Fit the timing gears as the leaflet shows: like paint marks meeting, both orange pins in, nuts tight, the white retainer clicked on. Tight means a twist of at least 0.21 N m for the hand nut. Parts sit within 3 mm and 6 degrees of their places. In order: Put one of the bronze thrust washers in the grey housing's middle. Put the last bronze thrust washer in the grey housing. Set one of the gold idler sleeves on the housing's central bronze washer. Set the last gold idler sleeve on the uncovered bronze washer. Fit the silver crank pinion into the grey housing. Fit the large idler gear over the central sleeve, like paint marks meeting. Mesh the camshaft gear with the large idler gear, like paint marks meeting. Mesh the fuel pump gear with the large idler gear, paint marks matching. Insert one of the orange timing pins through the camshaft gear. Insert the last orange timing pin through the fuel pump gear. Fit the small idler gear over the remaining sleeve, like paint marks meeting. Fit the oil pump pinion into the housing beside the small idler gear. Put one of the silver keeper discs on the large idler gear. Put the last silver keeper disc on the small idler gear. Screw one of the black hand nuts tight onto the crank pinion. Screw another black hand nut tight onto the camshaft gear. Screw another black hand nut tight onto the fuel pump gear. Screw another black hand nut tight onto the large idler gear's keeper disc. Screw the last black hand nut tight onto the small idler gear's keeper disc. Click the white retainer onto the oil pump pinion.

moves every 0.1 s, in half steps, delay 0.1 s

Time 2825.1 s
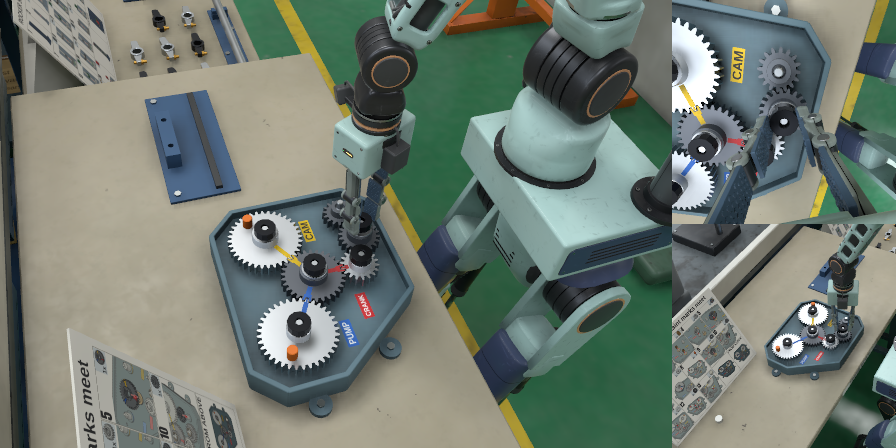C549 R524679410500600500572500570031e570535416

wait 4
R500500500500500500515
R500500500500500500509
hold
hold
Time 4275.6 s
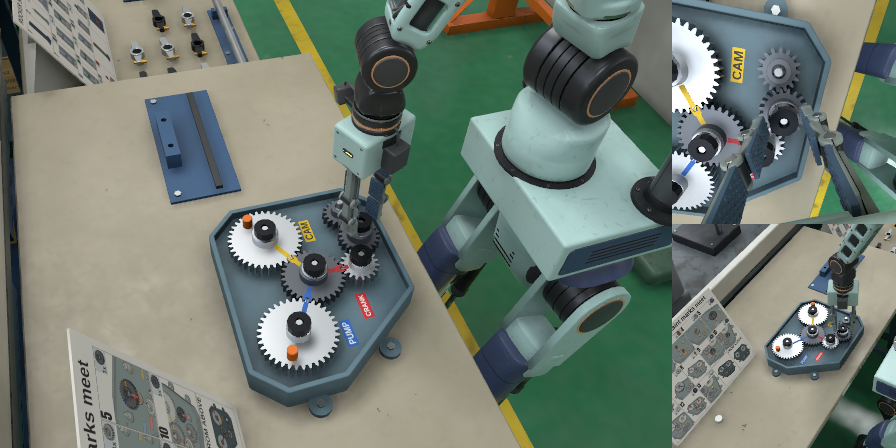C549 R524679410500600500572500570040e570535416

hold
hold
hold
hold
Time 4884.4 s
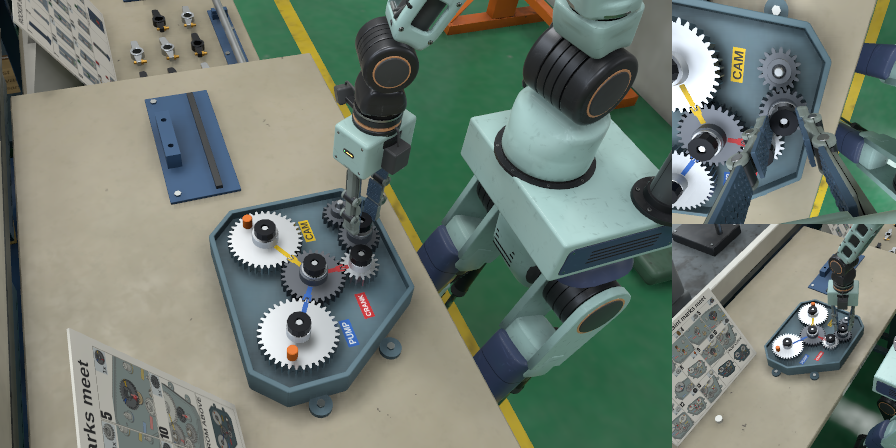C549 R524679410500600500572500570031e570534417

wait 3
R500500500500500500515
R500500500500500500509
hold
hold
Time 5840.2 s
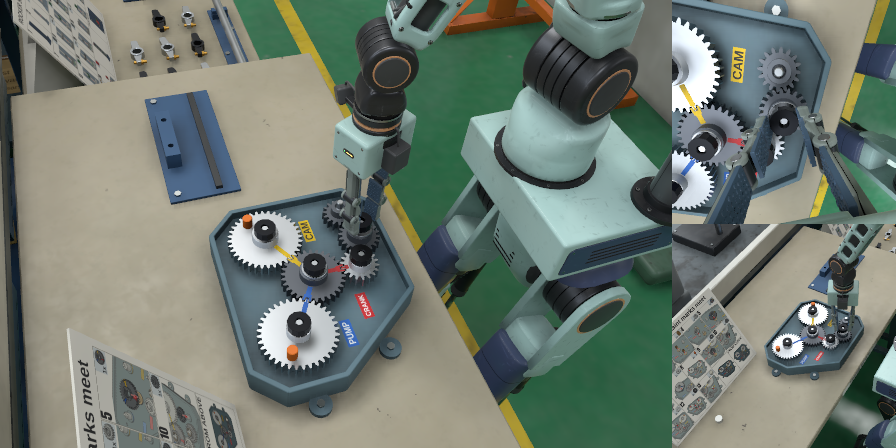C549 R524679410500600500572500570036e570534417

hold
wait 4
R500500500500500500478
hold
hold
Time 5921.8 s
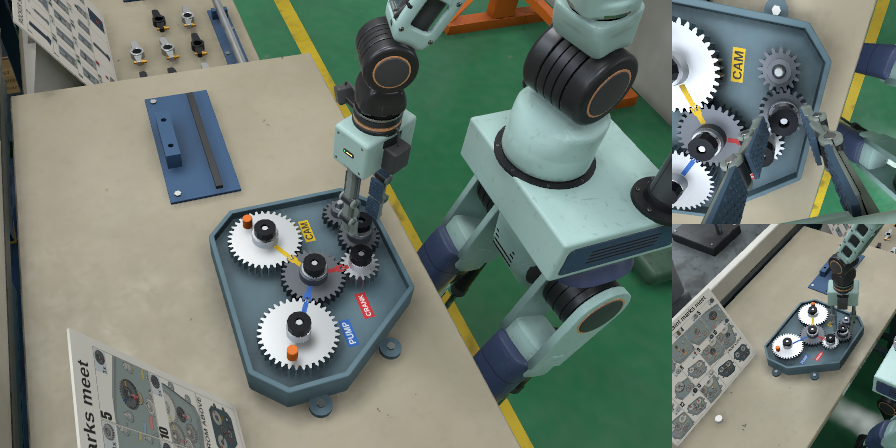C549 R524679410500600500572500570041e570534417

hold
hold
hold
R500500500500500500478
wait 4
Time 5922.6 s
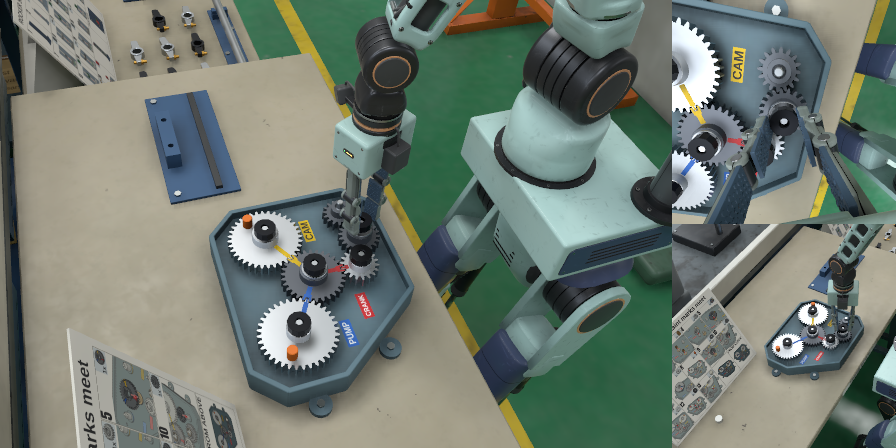C549 R524679410500600500572500570032e570534417

hold
hold
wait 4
R500500500500500500515
R500500500500500500509
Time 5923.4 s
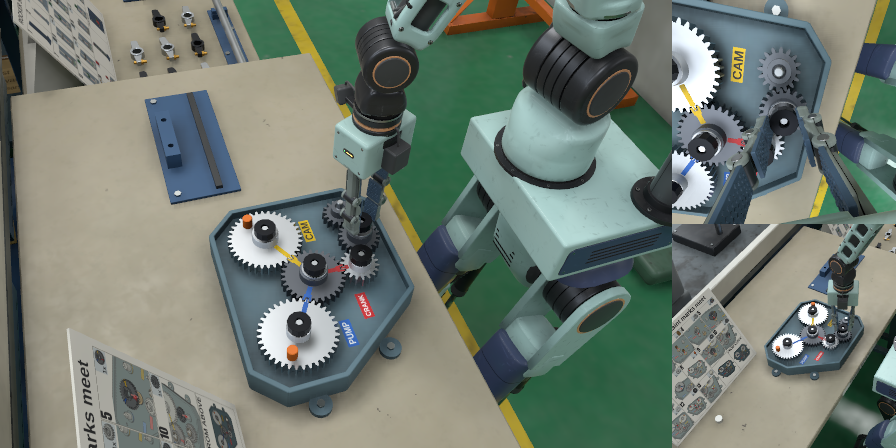C549 R524679410500600500572500570031e570534417

hold
hold
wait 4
R500500500500500500478
hold
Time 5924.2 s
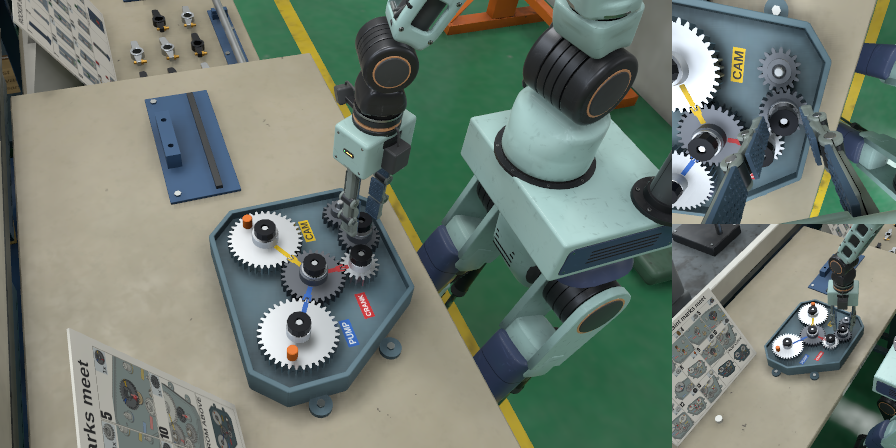C549 R524679410500600500572500570041e570534417

hold
hold
hold
hold
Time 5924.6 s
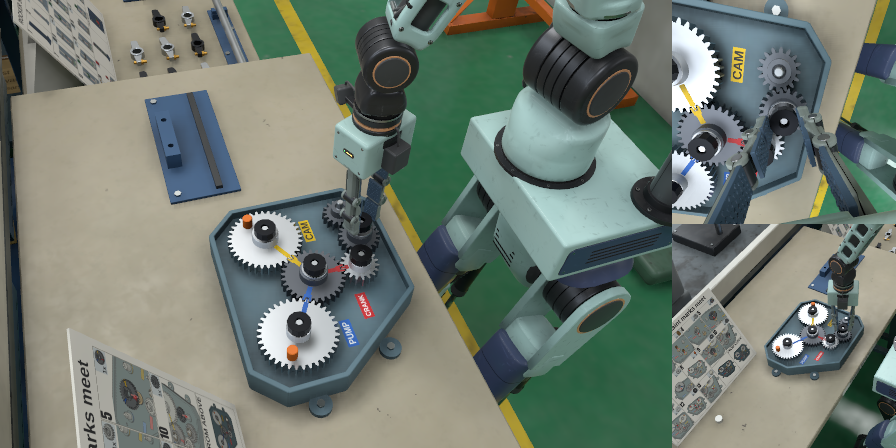C549 R524679410500600500572500570032e570534417

hold
hold
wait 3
R500500500500500500514
R500500500500500500509
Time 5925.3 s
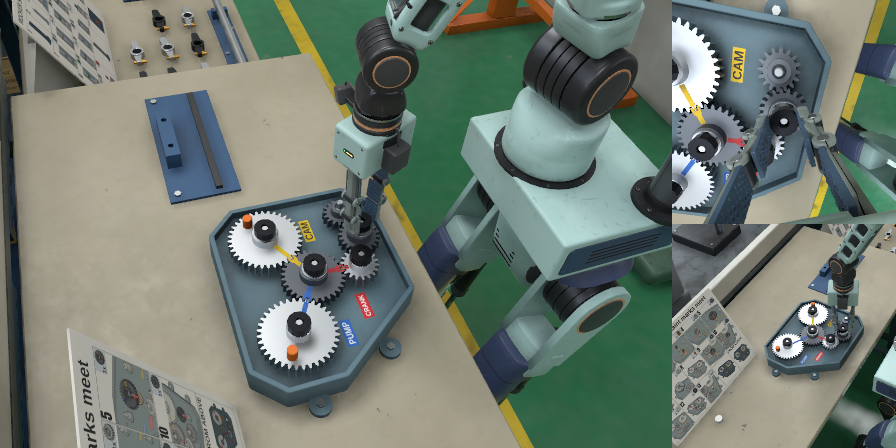C549 R524679410500600500572500570031e570534417

hold
hold
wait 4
R500500500500500500478
hold
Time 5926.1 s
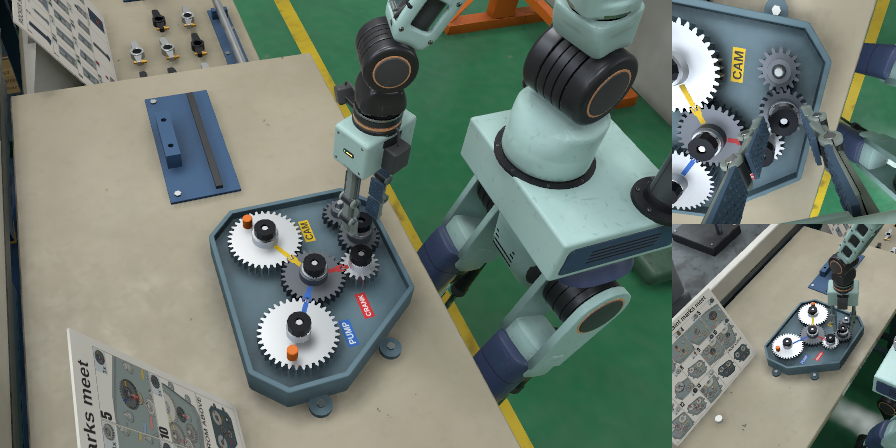C549 R524679410500600500572500570040e570534417

hold
hold
hold
hold
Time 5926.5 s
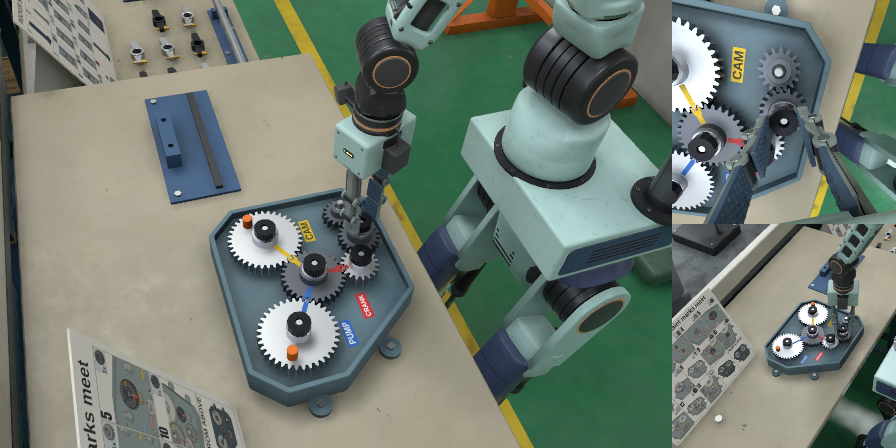C549 R524679410500600500572500570032e570534417

hold
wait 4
R500500500500500500515
R500500500500500500509
hold
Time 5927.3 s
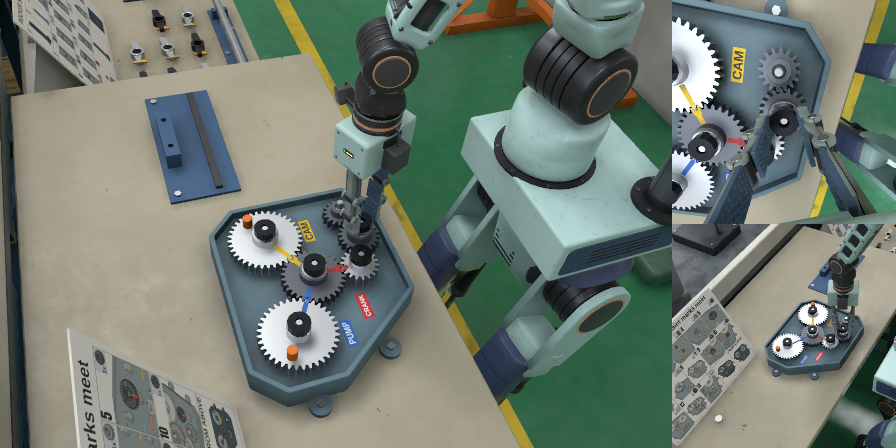C549 R524679410500600500572500570031e570534417

hold
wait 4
R500500500500500500478
hold
hold
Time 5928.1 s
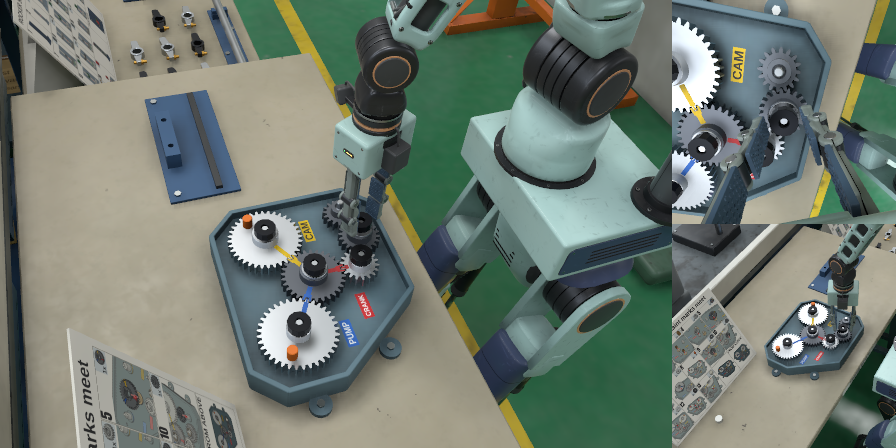C549 R524679410500600500572500570040e570534417

hold
hold
hold
hold
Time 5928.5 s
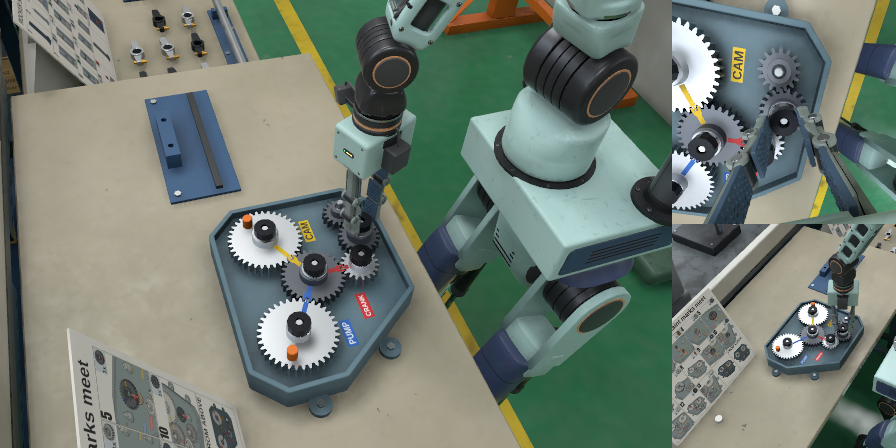C549 R524679410500600500572500570031e570534417

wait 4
R500500500500500500514
R500500500500500500509
hold
hold
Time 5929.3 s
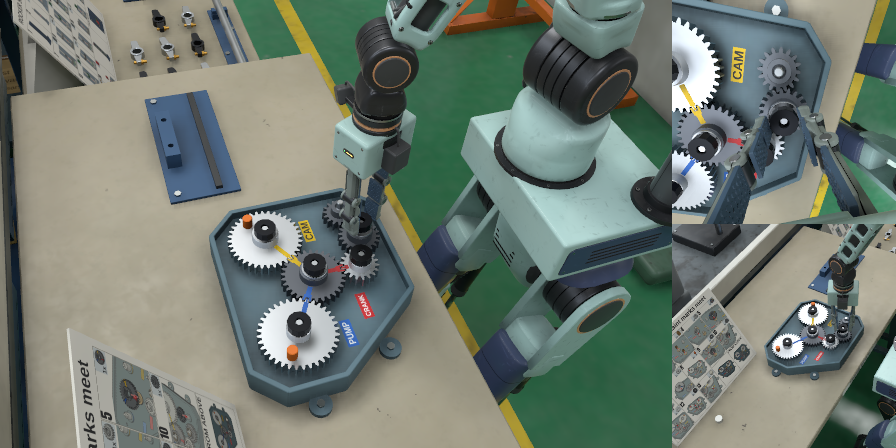C549 R524679410500600500572500570039e570534417

hold
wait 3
R500500500500500500478
hold
hold
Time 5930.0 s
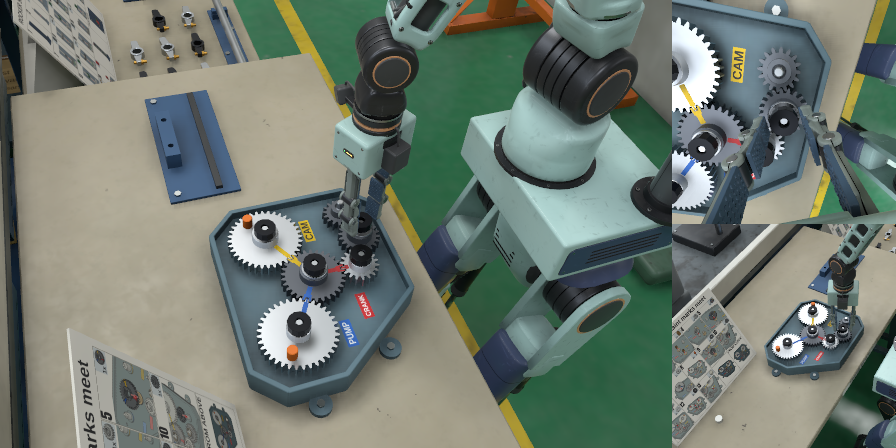C549 R524679410500600500572500570035e570534417

hold
hold
hold
hold
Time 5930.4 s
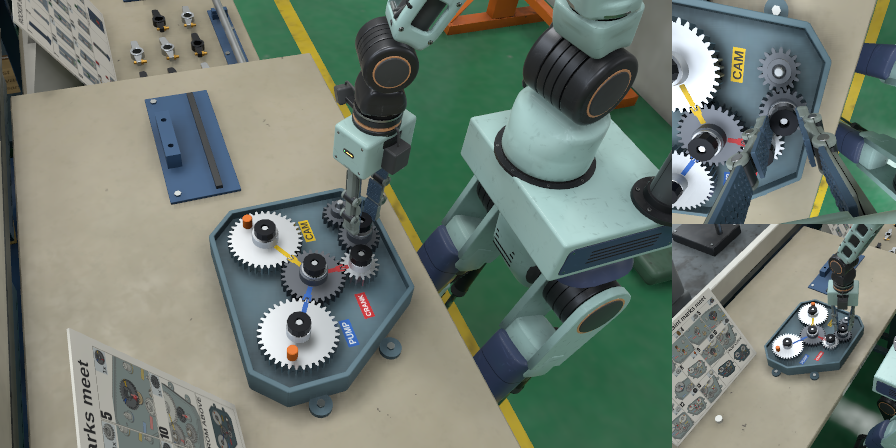C549 R524679410500600500572500570031e570534417

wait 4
R500500500500500500515
R500500500500500500509
hold
hold
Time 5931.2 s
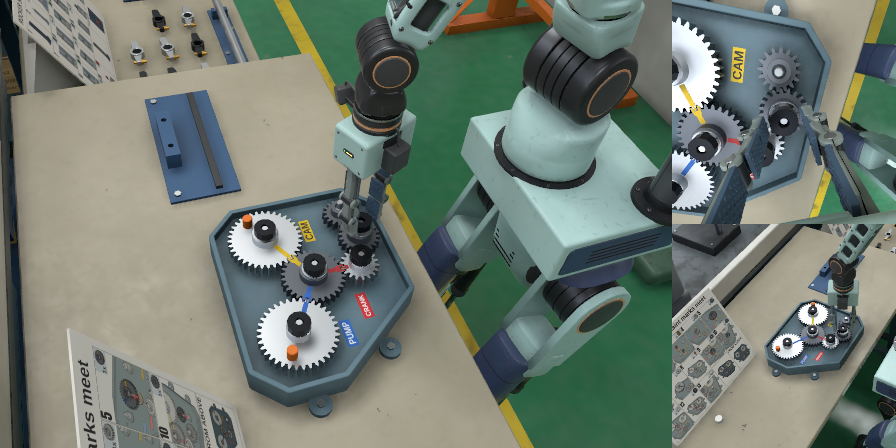C549 R524679410500600500572500570040e570534417

hold
hold
hold
hold
R500500500500500500478
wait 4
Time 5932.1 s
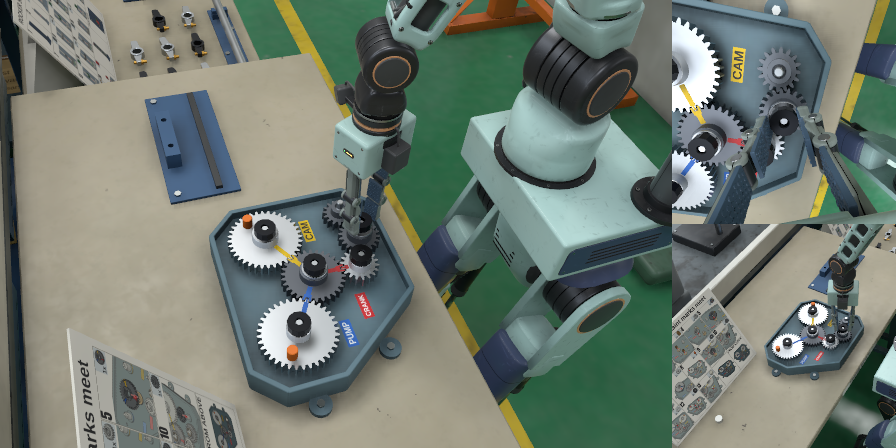C549 R524679410500600500572500570032e570534417

hold
hold
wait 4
R500500500500500500515
R500500500500500500509
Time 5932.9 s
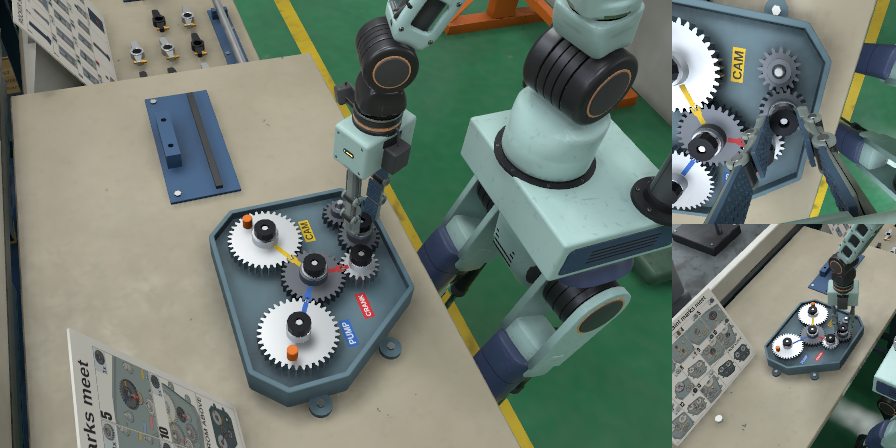C549 R524679410500600500572500570031e570534417

hold
hold
hold
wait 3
R500500500500500500478
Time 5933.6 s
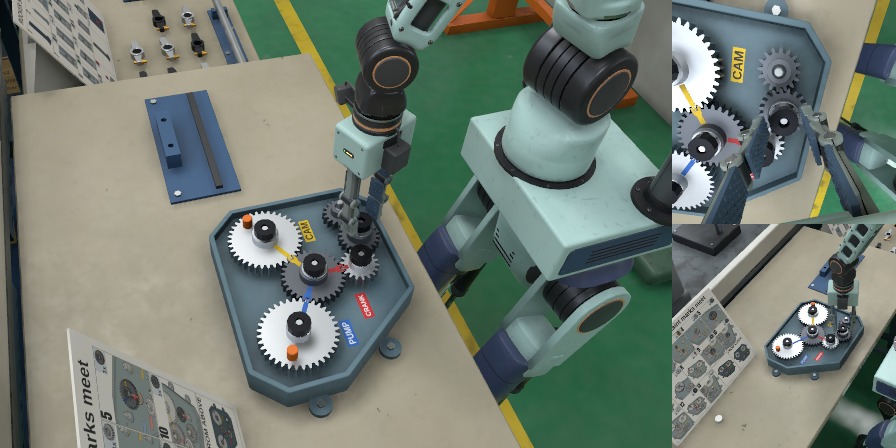C549 R524679410500600500572500570041e570534417

hold
hold
hold
hold
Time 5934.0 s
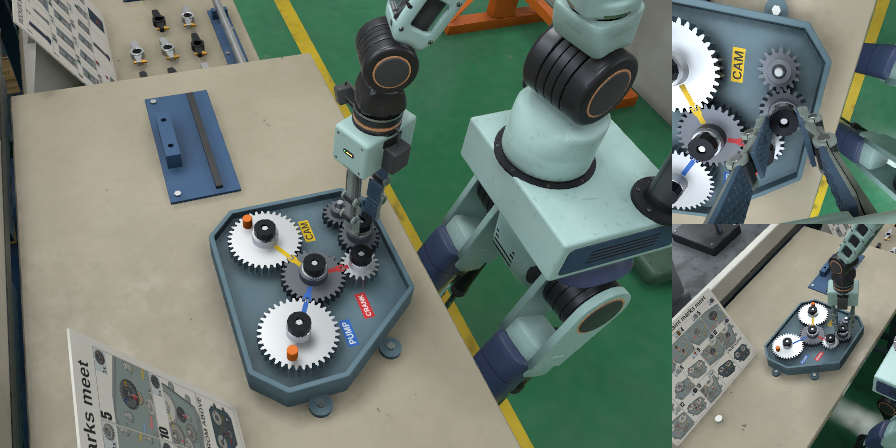C549 R524679410500600500572500570032e570534417

hold
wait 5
R500500500500500500515
R500500500500500500509
hold
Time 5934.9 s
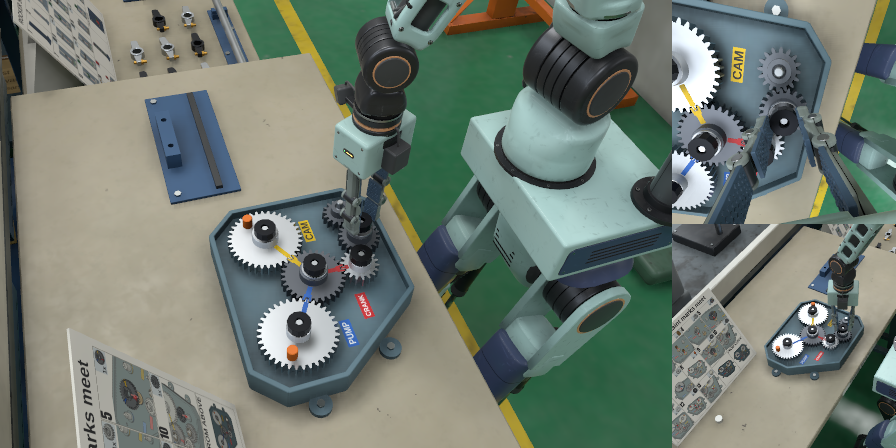C549 R524679410500600500572500570033e570534417

hold
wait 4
R500500500500500500478
hold
hold
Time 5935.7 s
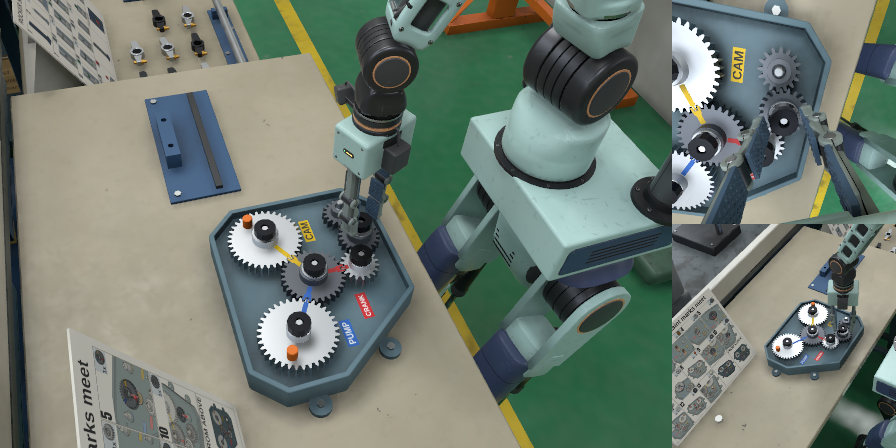C549 R524679410500600500572500570037e570534417

hold
hold
hold
hold
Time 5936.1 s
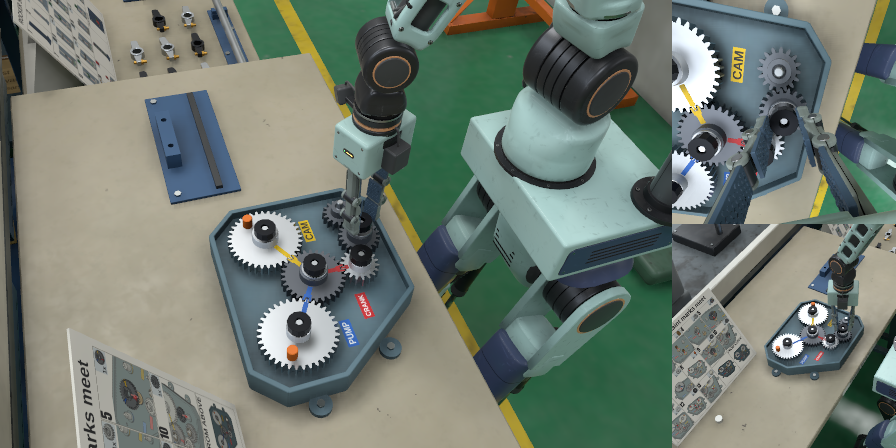C549 R524679410500600500572500570031e570534417

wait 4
R500500500500500500514
R500500500500500500509
hold
hold
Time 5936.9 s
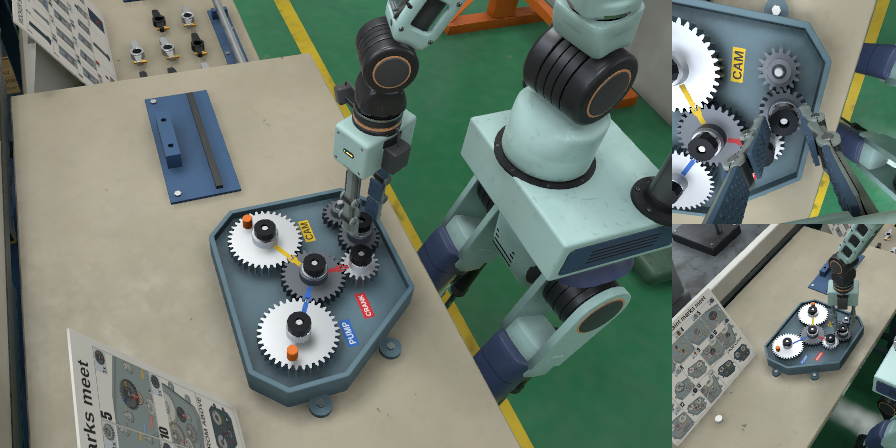C549 R524679410500600500572500570042e570534417

hold
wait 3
R500500500500500500478
hold
hold
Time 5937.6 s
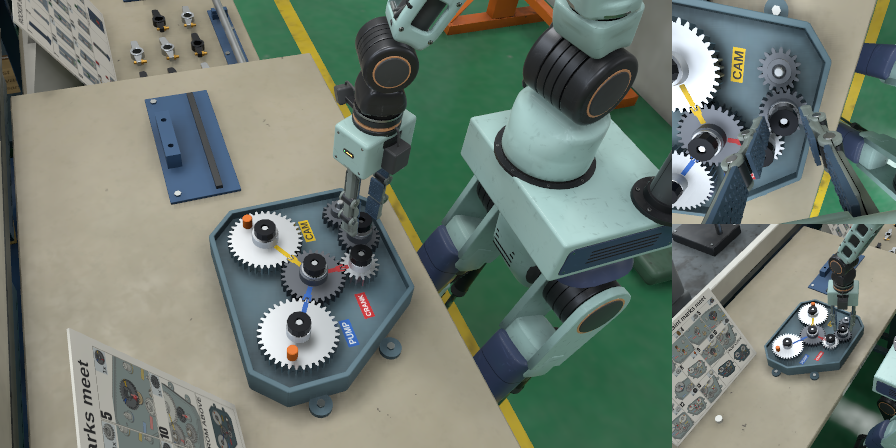C549 R524679410500600500572500570036e570534417

hold
hold
hold
hold
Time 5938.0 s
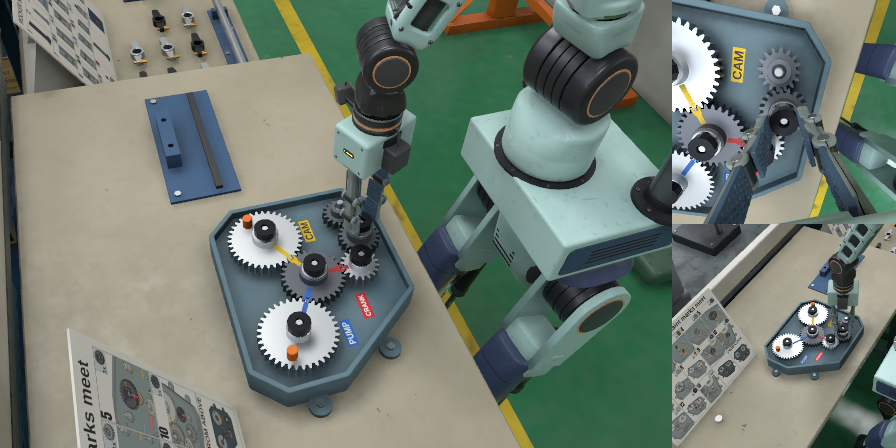C549 R524679410500600500572500570031e570534417

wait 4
R500500500500500500515
R500500500500500500509
hold
hold
